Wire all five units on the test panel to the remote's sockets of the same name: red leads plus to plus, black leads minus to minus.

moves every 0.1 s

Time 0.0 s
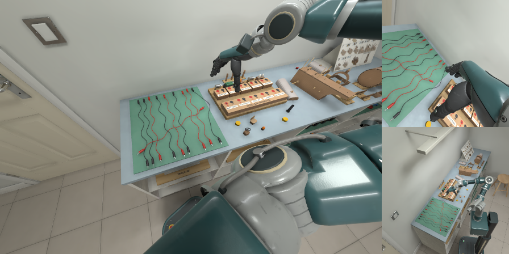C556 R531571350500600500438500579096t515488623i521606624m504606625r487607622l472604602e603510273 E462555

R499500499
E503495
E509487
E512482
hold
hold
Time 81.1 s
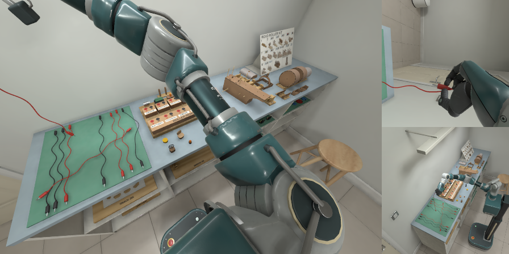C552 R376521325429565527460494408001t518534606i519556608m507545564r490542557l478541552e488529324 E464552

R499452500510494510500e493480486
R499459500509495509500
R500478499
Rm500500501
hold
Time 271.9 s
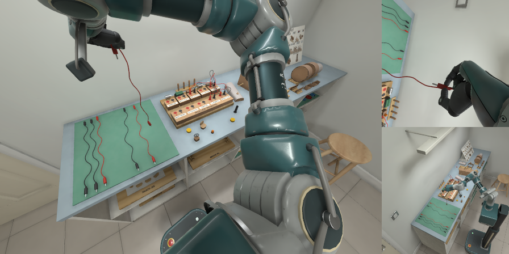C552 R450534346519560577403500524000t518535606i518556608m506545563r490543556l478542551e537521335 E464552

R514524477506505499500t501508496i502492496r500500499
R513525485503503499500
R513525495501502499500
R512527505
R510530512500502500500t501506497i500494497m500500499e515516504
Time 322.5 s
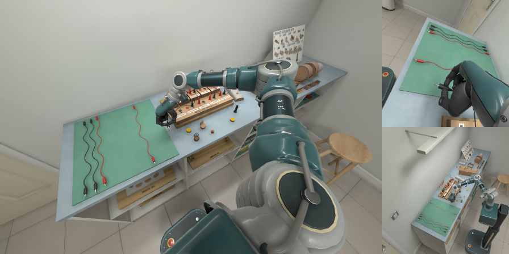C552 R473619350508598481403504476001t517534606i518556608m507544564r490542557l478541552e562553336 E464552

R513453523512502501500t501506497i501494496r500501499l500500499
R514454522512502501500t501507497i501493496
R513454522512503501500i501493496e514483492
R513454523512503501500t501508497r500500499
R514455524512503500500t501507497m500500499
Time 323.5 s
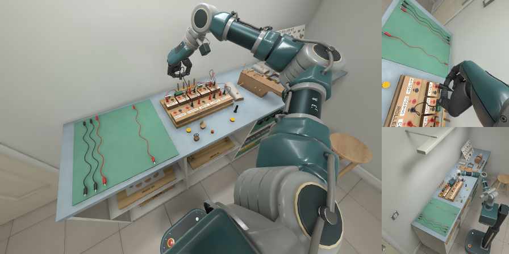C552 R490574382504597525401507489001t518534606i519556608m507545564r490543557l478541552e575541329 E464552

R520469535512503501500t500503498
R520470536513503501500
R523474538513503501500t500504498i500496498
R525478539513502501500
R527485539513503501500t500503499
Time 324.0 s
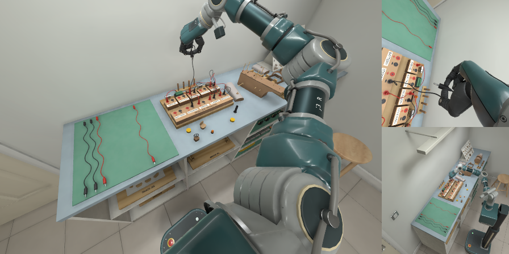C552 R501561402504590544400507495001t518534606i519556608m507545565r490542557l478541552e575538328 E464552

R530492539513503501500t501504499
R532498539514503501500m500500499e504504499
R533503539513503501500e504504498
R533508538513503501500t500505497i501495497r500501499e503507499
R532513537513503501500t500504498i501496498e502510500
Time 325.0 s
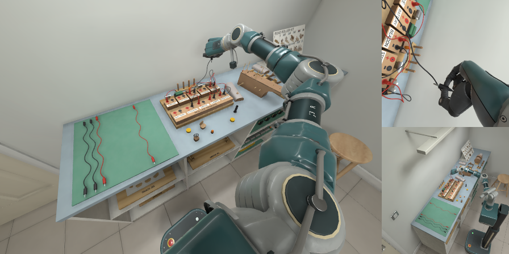C552 R530582439507563577400503507000t517535606i519556608m507545563r490543556l478541551e580549326 E464552

R503554500506501501500t501505498i501495497r499500499e504517498
R502554500505501501500t501503499i501497498e500515499
R501553500505501501500m500500501r500500501l501499501
R500552500505501500500
R499550500505501500500t500503498m500500502r500499501
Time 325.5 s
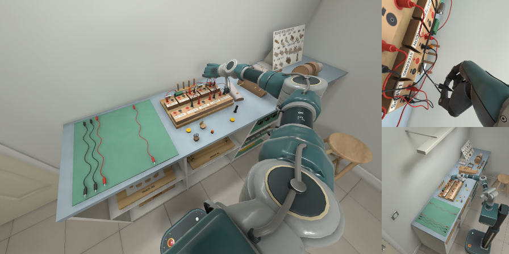C552 R531611441508555583400501509001t518534606i519556608m507545564r490543557l478541552e580559326 E464552

R495539503504501500500
R488526507
R483515509501500500500
R482509509l500500501e477520508
R488504505
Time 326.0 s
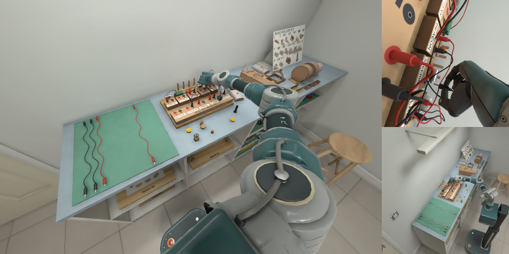C552 R525623446508553584400500510001t518535606i519556608m507545565r490542557l478541552e571571330 E464552

Rr500500501
hold
hold
hold
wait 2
R498498498
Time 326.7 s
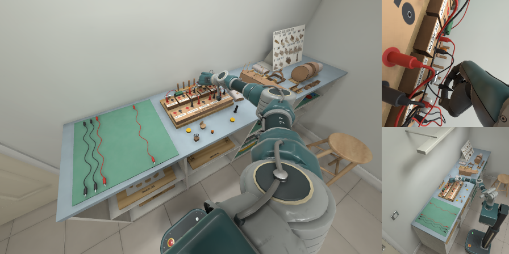C552 R524623446509553584400500510001t518535606i519556608m507545565r490542558l478541553e570572330 E464552

hold
hold
hold
R500503502500500502500
R501509504500500504500
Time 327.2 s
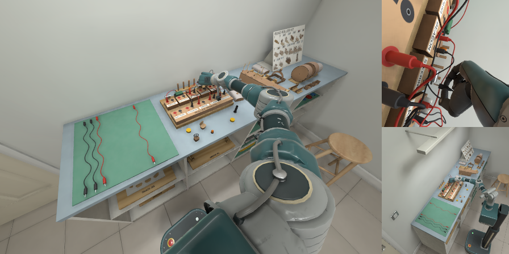C552 R524624447507554584401498510001t518535606i519556608m507545565r490542558l478541553e569573330 E464552

R501512501500500503500
R501508496
R501505495
R500503497
R500502498
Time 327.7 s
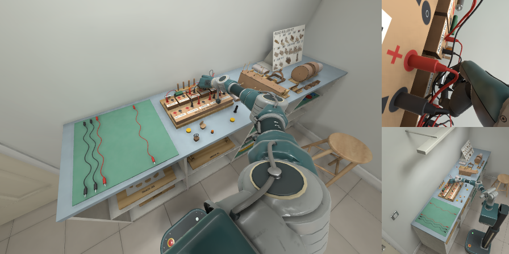C552 R525629447507554584401497510001t518535606i519556608m507545565r490542558l478541553e567578330 E464552

hold
hold
hold
R499499498
Rt501504499i501495498
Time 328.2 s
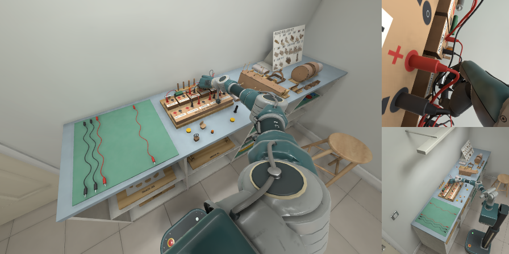C552 R525629447507554584401497510001t517535606i519556608m507545565r490542558l478541553e567578330 E464552

R499500497t501508497i501491496
R499501496t502511495i502489494m500500499r500500499l501500499
R499502496t502514493i503487492r500501498
R500503496t502517491i501484489m500500498l500501499e498509498
R501503497t504519489i501482487l500501499
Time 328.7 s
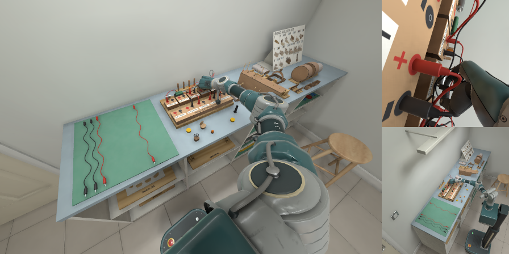C552 R525630446507553584401496510000t516535606i519556609m507545564r490543557l478542552e567579329 E464552

R500503497t504521487i504480485
R500504498500500500500t505523485i505478483
R499505498t505524484i505477482r500500499
R500505498
R501505497
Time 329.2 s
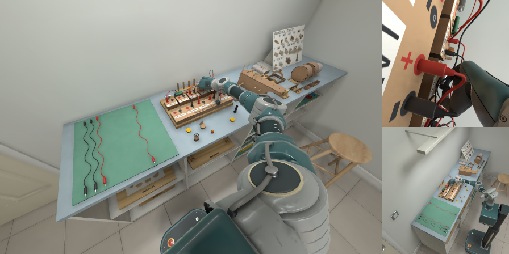C552 R525630447507553584401496510000t516536606i519556609m507545563r490543556l478542551e567581329 E464552

R500506496
R500507496
R499508496
R498508496
R498508497
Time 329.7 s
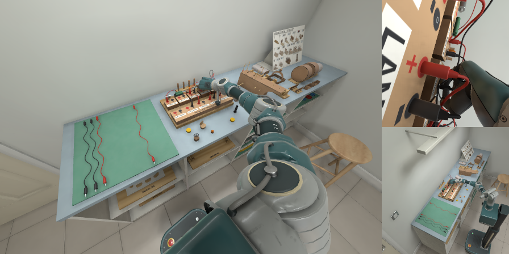C552 R525631447507553585401496510000t515536606i518556609m507545563r490543556l478542551e567582329 E464552

R498509498
R499510499
R500511499
R500511498
R500510498
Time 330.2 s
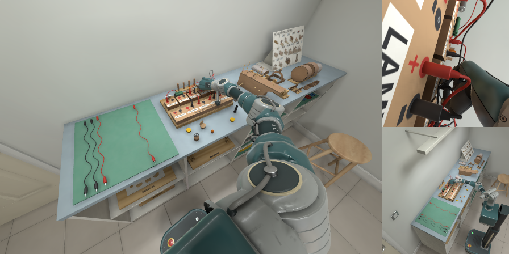C552 R525632447506553585401495510000t514537605i518556609m507545563r490543556l478542551e566583330 E464552

R499506498
R499501498
hold
R499501498
hold
hold
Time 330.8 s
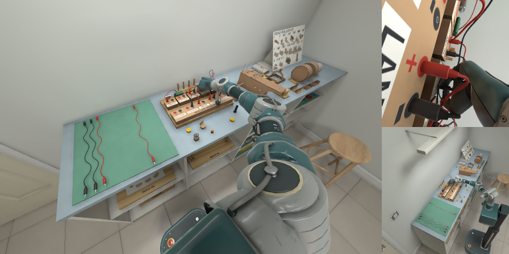C552 R525631446507553584401496510000t515536606i519556609m507545563r490543556l478542551e566581329 E464552

R499500498t506521487i505479484r500500501
R499499498t504511494i502489491m500499504r500498503l501499503
Rt503499499i500502497m500500506r500498505l501498507
Rt502494502i497507499m500498508r500498508l500498505
Rt502493502i494508499m499499507
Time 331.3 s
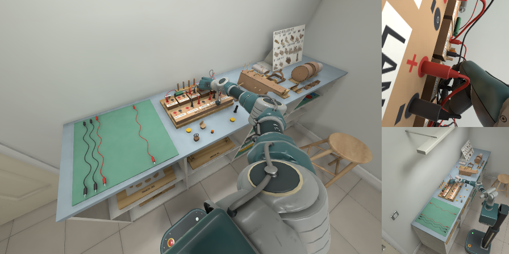C552 R524632446506554584401496510004t517532607i519561607m507543571r490540563l478540557e567581329 E464552

Rt501493502m499500505r500500504l500500502
Rt500498499i499502500
Rt500501499m500501501
R500498498l500500501
Ri500499500
R500498498
hold
hold
R500499498
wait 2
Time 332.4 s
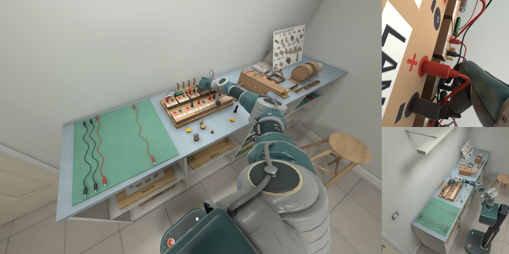C552 R525631446507553584401496510009t518530607i518564608m506544574r490540566l478540559e567581329 E464552

R499494498500500499500
R499490497499500498500
R499488497499500497500
R499490497499500497500
R500493498
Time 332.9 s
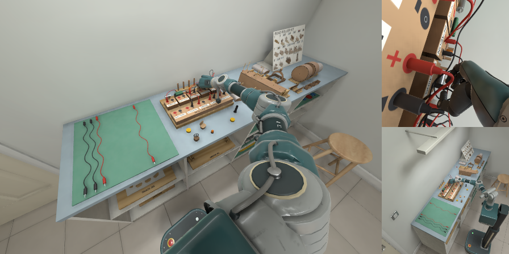C552 R525628446509554583401500510009t518530607i518564608m506544574r490540566l478540559e569577329 E464552

hold
hold
hold
hold
R499500499500497500500
R499502499500493500500
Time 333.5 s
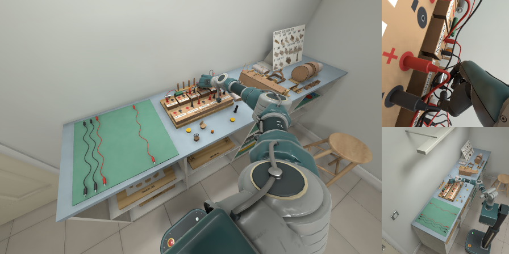C552 R525627446507555583400501508009t518530607i518564608m506544574r490540566l478540559e568577330 E464552

R499505498500492500500
R500504498500494500500
R500502498500497500500
R500499498
hold
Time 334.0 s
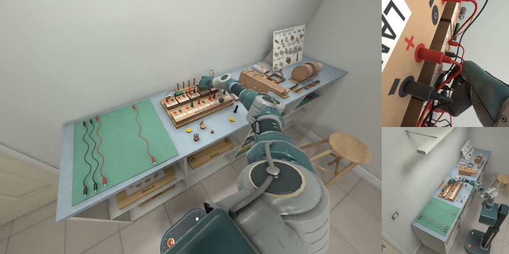C552 R524630446500555584400500499009t518530607i518564608m506544574r490540566l478540559e565580330 E464552

hold
Rt499502500i500497500
Rt500504500i501495500
Rt500504500
Rt500503500i500495500
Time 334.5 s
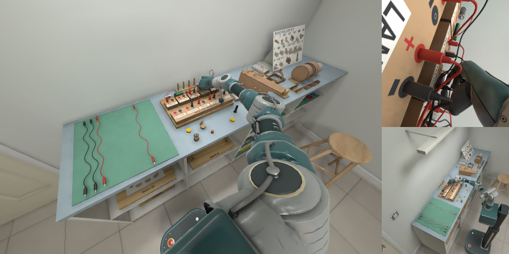C552 R524630446500555584400500500004t518533607i518560608m506544574r490540566l478540559e565580330 E464552

Rt500502500i500495500
Rt500497500i501495500
Rt500499499i500498499
Rt500504498i500497498m500500498r500500499l501500499
Rt501508496i501495496m500500497r500500497l501500497
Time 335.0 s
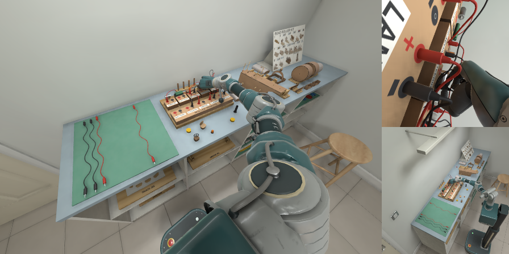C552 R524630446500555584400500500001t518533606i519556608m506544573r490540565l479540559e565580330 E464552

Ri501494496m500500497
Rt501507497i502493497m500500497r500500497l501500498
Ri501493497m500500497r500500497l501500498
Rm500500497l500500498
Rt500507497m500500497r500500497l500500498
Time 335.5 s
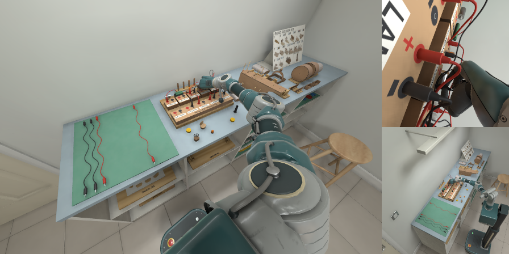C552 R524630446500555584400500500000t518535606i519556608m506544568r490540561l479540555e565580330 E464552

hold
Rm500500497r500501497l500501498
R500495498
R500493498i502492496m500500497l500501498
R500493498m500501498r499501499
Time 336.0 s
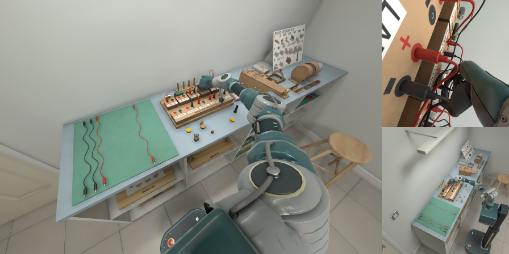C552 R524629446500555584400500500000t518535606i519556608m506544564r490541557l478541552e565580330 E464552

hold
hold
Rr500501499l500501499
R500499498
hold
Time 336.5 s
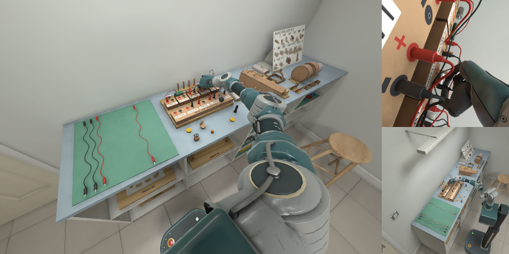C552 R524628446500555584400500500001t518535606i520556608m506545563r490542556l478542551e566579330 E464552

hold
Re494507500
Re493512499
Re493513498
Re492512499
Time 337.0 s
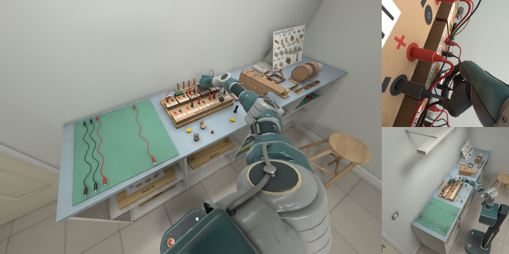C552 R524628446500555584400500500001t517535606i520556608m506545563r490542556l478542551e565583329 E464552

Re491512499
Re491512499
Re490512499
Re489512499
hold
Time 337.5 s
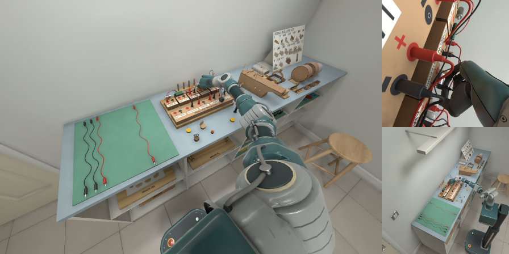C552 R524628446500555583400500500001t517535606i520556608m506545563r490542556l478542551e562589328 E464552

hold
hold
R500498498500503500500t502506497i500492495r500501500
R500498498500506500500
R500498499501508500500
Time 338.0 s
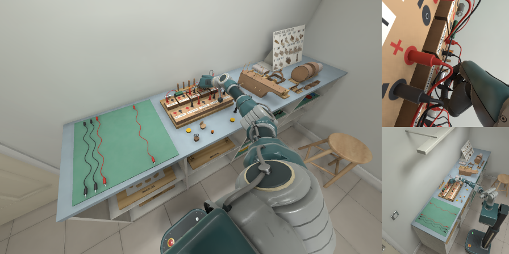C552 R525628446505555583400500506001t518534606i519556608m506545563r490543556l478542551e563590327 E464552

R499497498501510500500
R499497498500511500500
R499498498500511500500
R498498498500510500500
R499498498501510500500
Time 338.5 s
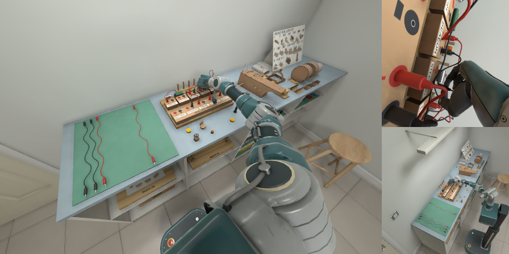C552 R525628446521555581403501525001t518534606i519556608m506545563r490543556l478542551e566588326 E464552

R499498498500509500500
R498498497500509500500
R498498497500508500500
R499499497500508500500
R500499498501507500500
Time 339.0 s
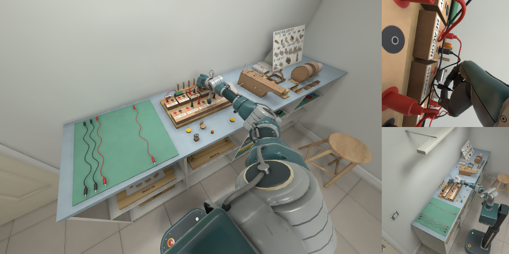C552 R525628446533555577408501539001t518534606i519556608m506545563r490543556l478542551e565590326 E464552

R500499498501506500500
hold
Rt500509496
hold
hold
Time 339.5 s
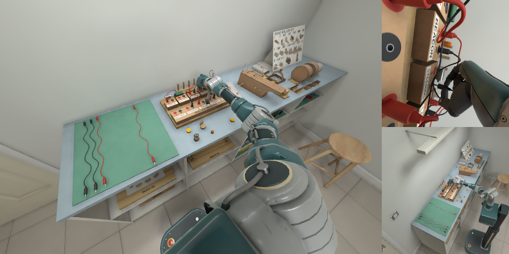C552 R526628446536555576410500543001t518535606i519556608m506545563r490543556l478542551e564592325 E464552

hold
R499499498
R499500498
hold
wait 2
R500498497502500501500
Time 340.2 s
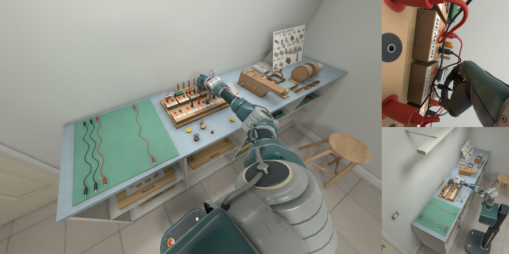C552 R525628446536554576410500543001t518535606i519556608m506545563r490543556l478542551e564592325 E464552

R502498495504500501500
R506498494
R509498494
R511498494
R510499494
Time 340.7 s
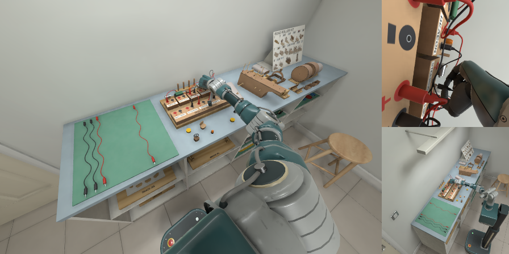C552 R530628444536552578410498543001t518535606i519556608m506545563r490543556l478542551e568592323 E464552

R503499497
R495499500
R490499501
R490498502
R491499501
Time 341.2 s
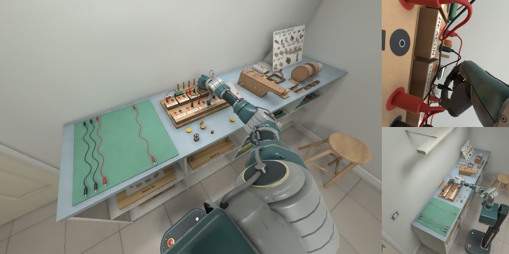C552 R527628445536552578410498543001t518535606i519556608m506545563r490543556l478542550e566593324 E464552

R492499501
R495500500
R498501499
R499502498
R500502498
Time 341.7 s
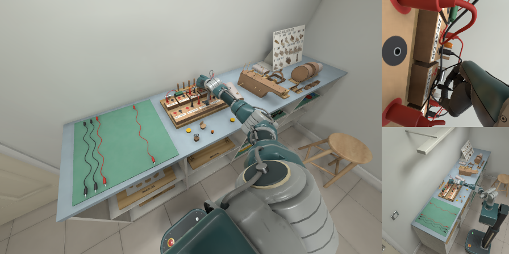C552 R525628446536552578410498543001t518535606i519556608m506545563r490543556l478542550e564593324 E464552

hold
hold
hold
hold
R499501497t501511495i502490494l500500501
R499502497t503518490i504483489m500500501r500500501l501499501
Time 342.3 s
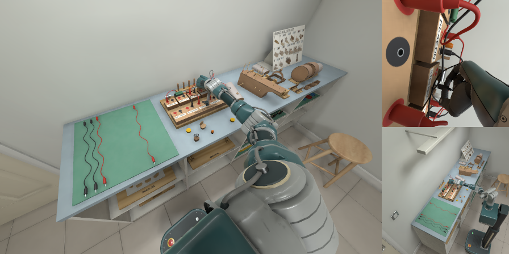C552 R525629446536552578410498543000t517535606i519556608m506545563r490543556l478542551e564593324 E464552

R500503498t504524485i505478484
R500503498t504524484i505478483
R500504497m500500499r500500499
R500505497i506477482l500501499
R500505498
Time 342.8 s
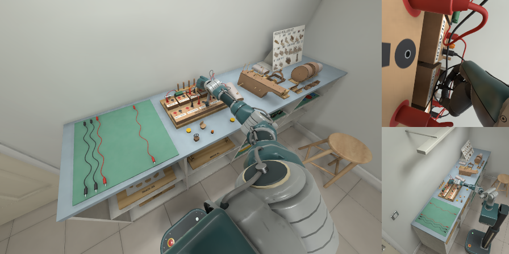C552 R525630446536552578410498543000t517536606i518556609m506545563r490543556l478542551e563594324 E464552

R501504498
R501505498
R502506497
R501507496
R501508496
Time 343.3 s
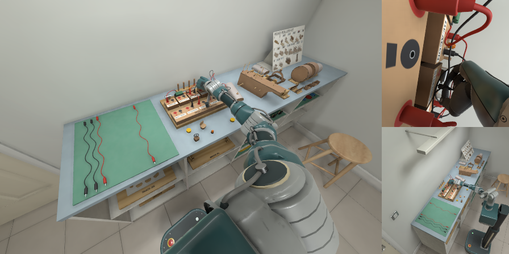C552 R526631446535552578410497543000t516536606i518556609m506545563r490543556l478542551e564594324 E464552

R500508496
R499509497
R499510498
R500511498
R501512498
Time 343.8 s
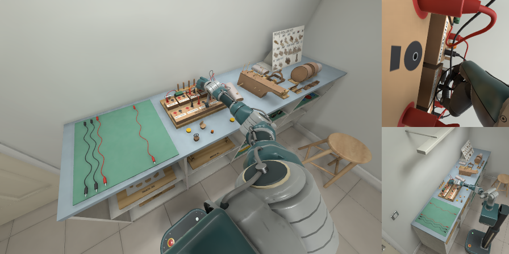C552 R525632446535552578410497543000t516536606i518556609m506545563r490543556l478542551e563595325 E464552

R502512498
R502510497
hold
R501511497
R500510497
R499505497
R499501498
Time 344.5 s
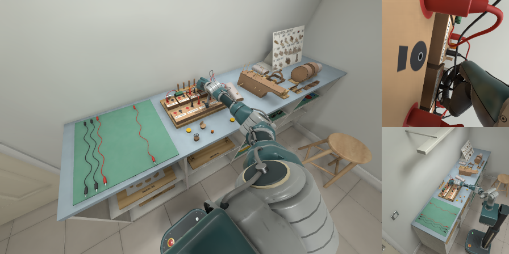C552 R526632446535552578410497543000t515536606i518557609m506545563r490543556l478542551e563595325 E464552

R499500498
hold
hold
Rt505521486i505479484m500500501l500500501
Rt503510494i502490492m500499505r500499504l501499503
Rt502497499i500504497m500499509l501498506
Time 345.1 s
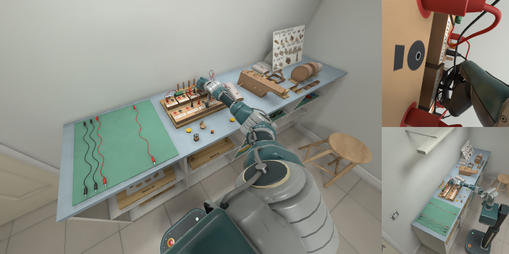C552 R525632446535552578410498543000t516536606i518557608m506544566r490542558l479541553e563595324 E464552

R499498497t502492502i499510499m500499508r500498508l501498507
R497491494t502490503i499510500m500500504
R497482492t500493501m500500502r500499504l500499503
R496477488t500498499i500501500m500500502r500500502
R493473484m500500502
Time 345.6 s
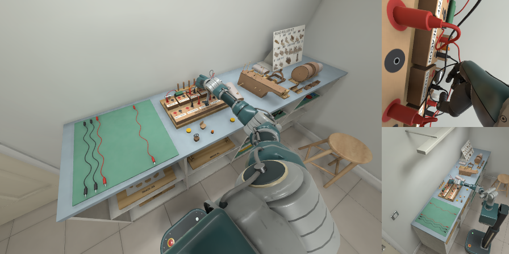C552 R524625442536552578410498543013t518527607i518567607m506543573r490540566l479539559e566594323 E464552

R490466479497499500500t500501499
R487461474492497500500
R483467467487494500500
R478478461484493499500
R474488457483492499500
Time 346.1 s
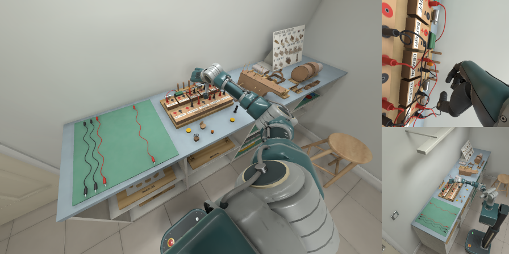C552 R515610426530566569406506535012t518527606i518566607m506543574r490540566l479539559e574585323 E464552

R472494455483492499500
R472497454483492499500
R473497454483493500500
R473498454484493500500
R472499454483492499500
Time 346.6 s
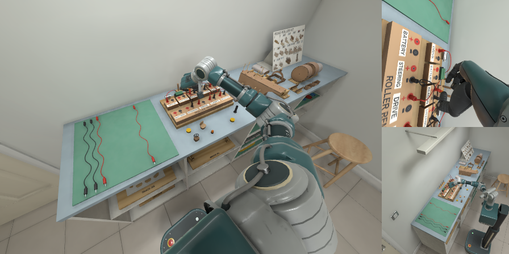C552 R500610401523583550403515518012t518527606i518566607m506543574r490540566l479539559e574583324 E464552

R471499454483492499500
R471498454483493500500
R471498454483493500500
R472498455484493499500
R472499455484492499500
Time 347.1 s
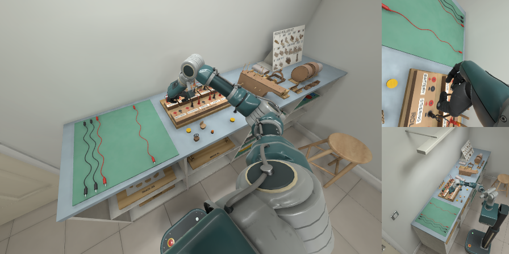C552 R485610376519595526402520499012t518527606i518566607m506543574r490540566l479539559e566585328 E464552

R471500455483492499500
R471499455483493499500
R472499455484493499500
R472499455484493500500
R472500455484493500500
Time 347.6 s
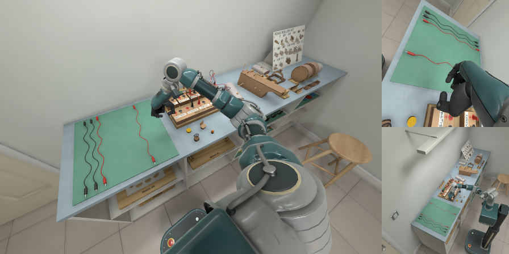C552 R470610351518598499404517480012t518527606i518566607m506543574r490540566l479539559e554589331 E464552

R473502455483493499500
R473505457483493499500
R475513461483492499500
R478522466483492499500
R483533474483492500500
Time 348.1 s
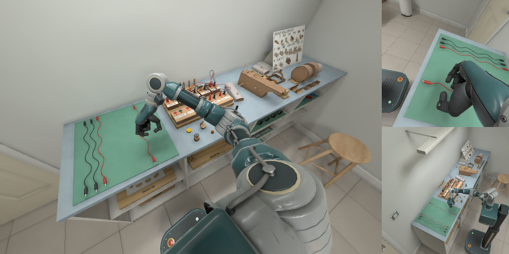C552 R457617330522593472408510462012t518527606i518566607m506543574r490540566l479539559e540597329 E464552

R487542480484493500500
R491546485485493499500
R493545489487494499500
R495536493491496500500
R498525496496498500500
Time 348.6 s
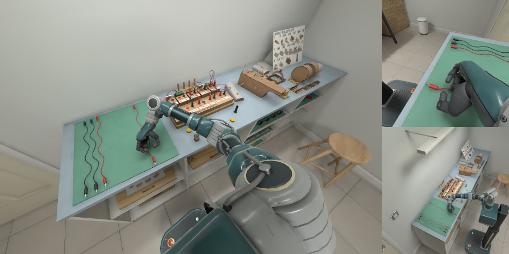C552 R453639324527584453413501451012t518527606i518566607m506543574r490540566l479539559e531607323 E464552

R499512498
R500503499500500500500
R500500499
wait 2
R500499499
R500499500
hold
